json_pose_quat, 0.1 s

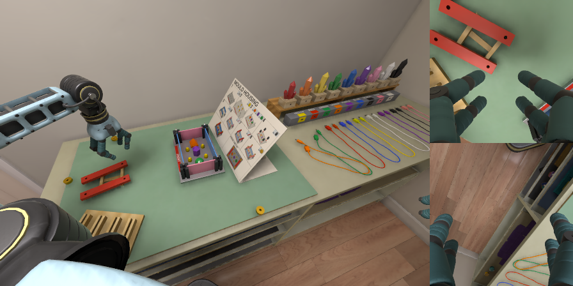R 431 -339 274, 0 0 -100, 24 97 0, 112, tips 19 -66 131, 19 66 131, -19 66 131, -19 -66 131. L 327 520 172, 1 5 -100, 100 -9 0, 38, tips 19 27 131, 19 -27 131, -19 -27 131, -19 27 131. Base. Head 27 45. Camera 125 37 600, 63 32 -71, 45 -89 0
{"right": {"position": [0.431, -0.339, 0.274], "rotation": [0.002, -0.122, -0.993, -0.001], "gripper": 0.112, "thumb": [0.019, -0.066, 0.131], "index": [0.019, 0.066, 0.131], "middle": [-0.019, 0.066, 0.131], "ring": [-0.019, -0.066, 0.131]}, "left": {"position": [0.327, 0.520, 0.172], "rotation": [0.015, -0.737, -0.676, -0.019], "gripper": 0.038, "thumb": [0.019, 0.027, 0.131], "index": [0.019, -0.027, 0.131], "middle": [-0.019, -0.027, 0.131], "ring": [-0.019, 0.027, 0.131]}, "base": [0.000, 0.000, 0.000], "head": [0.466, 0.786]}

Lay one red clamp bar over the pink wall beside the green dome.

{"left": {"position": [0.269, 0.542, 0.146], "rotation": [0.013, -0.569, -0.822, -0.004], "gripper": 0.039, "thumb": [0.019, 0.028, 0.131]}}
